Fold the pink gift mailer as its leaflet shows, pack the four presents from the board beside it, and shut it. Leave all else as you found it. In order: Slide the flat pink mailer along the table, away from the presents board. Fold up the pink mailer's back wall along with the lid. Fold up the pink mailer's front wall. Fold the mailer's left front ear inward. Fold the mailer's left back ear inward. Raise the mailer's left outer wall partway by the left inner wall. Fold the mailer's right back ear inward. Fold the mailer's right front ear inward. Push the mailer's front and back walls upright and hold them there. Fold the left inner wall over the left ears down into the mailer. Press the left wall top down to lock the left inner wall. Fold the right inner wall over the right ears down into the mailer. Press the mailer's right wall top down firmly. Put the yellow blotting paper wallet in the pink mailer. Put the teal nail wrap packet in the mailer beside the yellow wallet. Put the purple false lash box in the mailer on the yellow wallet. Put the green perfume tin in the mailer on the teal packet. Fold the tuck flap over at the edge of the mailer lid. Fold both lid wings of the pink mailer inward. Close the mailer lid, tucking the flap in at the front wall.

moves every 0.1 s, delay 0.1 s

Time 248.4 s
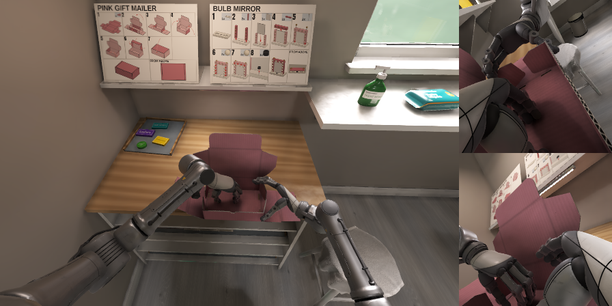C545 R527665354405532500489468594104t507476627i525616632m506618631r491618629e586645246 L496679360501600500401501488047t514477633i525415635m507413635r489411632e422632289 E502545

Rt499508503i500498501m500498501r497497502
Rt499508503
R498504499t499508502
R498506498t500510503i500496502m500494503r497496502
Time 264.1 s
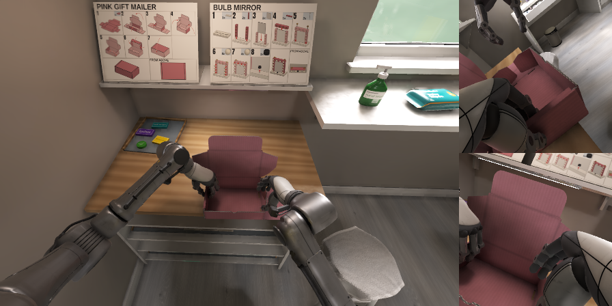C545 R527649343468592521498477597050t513516634i525583636m507583635r489583631e579647238 L476671362500600499400500509007t517456633i525433635m507434634r489435631e411626292 E502545

R465508489514494487500t500502500i500499500r500499500e498500492 Lt496496498
R464509490514494488500t500505500i500498500m500499500e496501494 Lt496496498
R461508492513495489500t501520497i499490498m500496499e496501502 Lt496495498
R459507494510495492500t500502500i500501500m501500500e500499515 Lt496495499
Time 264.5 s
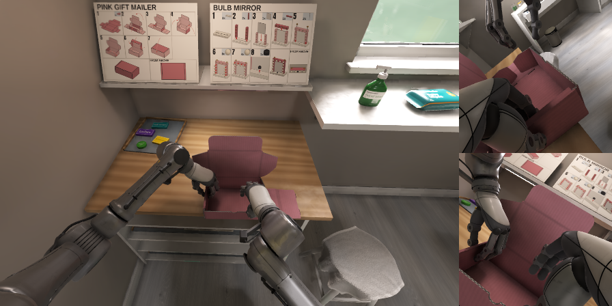C545 R513652340484591538485460590042t514521634i525579635m506580635r489582631e575648234 L476671362500600499400500509007t517457633i525433635m507434634r489435631e411626292 E502545

R459506497507496495500m500501501e499498525 Lt496495499
R459505500m500502501e496497533 Lt496495498
R459504502i500502500e490497536 Lt496495498
R460503503500500500500e479498527 Lt496495498
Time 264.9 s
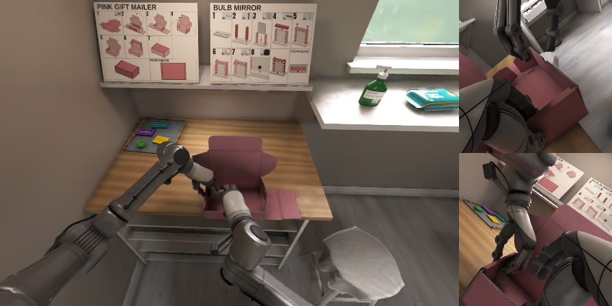C545 R495655340489588545478453586042t514522634i525581635m506580636r489581631e573648242 L476671362500600499400500509007t517456633i525433635m507434634r489435631e411626292 E502545

R462504503e471500517 Lt496495498
R467506502e473500510 Lt496495498
R475511502 Lt496495498
R486513504 Lt496496498
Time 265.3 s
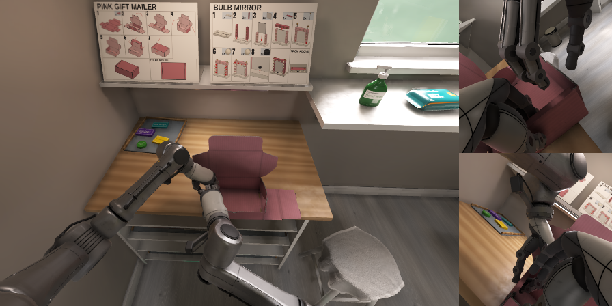C545 R480657341489588545479453586043t514521634i525581635m506580636r489581631e563647250 L476671362500600500400500510007t518456633i525433635m507434634r489435631e411626292 E502545

R494513505 Lt496496498
R499510507 Lt496495498
R500506507 Lt496495499
R501506505 Lt496495499
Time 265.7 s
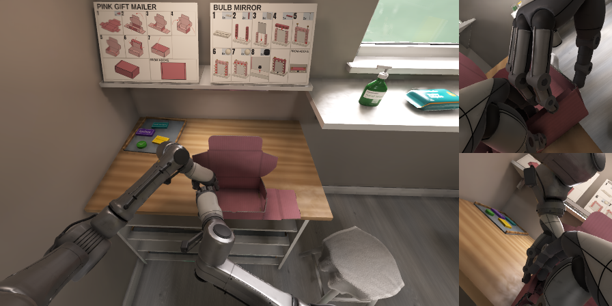C545 R477662344489589545478453586044t514520634i525581635m506580636r489581631e560647251 L476671362500600500400500509007t517457633i525433635m507434634r489435631e411626292 E502545

R501509501 Lt496495499
R501510499 Lt496495498
R501512499 Lt496495498
R501515500 Lt496495498
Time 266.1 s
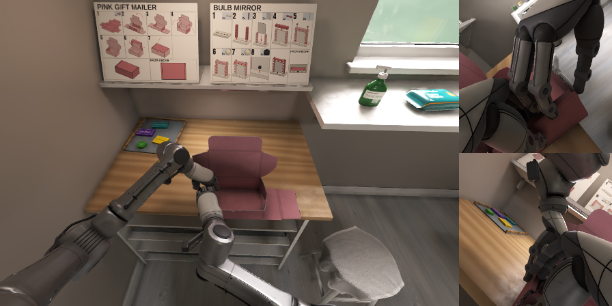C545 R477665345489588546479452585045t514520634i525581635m506583635r489581631e559647252 L476671362500600500400500509007t517457634i525434635m507434634r489435631e411626292 E502545

R501517501t500505500i500499500m500499501r500497500 Lt496495498i500502500
Rt500508499i500497500m500497501r500495500 Lt496494498
Rt500507499 Lt496494498
Rt500505499 Lt496494498
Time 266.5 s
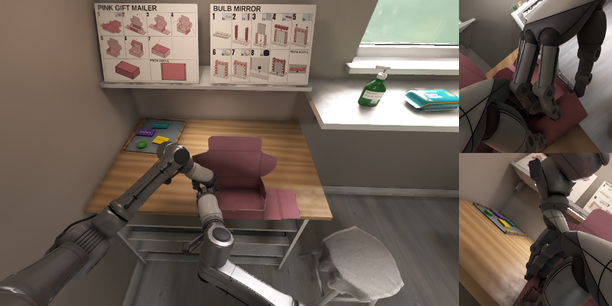C545 R477666346489587549479450584042t514524634i525579635m506586632r489578631e559648252 L476671363500600500400500509007t517457634i525434635m507434634r489435631e411626293 E502545

R501513502t500504500 Lt496494498
Rt500504500 Lt496494498
R501510502t500504500 Lt496494498
R500500502t500503499e500498507 Lt496494498
R501488500t500503499e500498507 Lt496494498
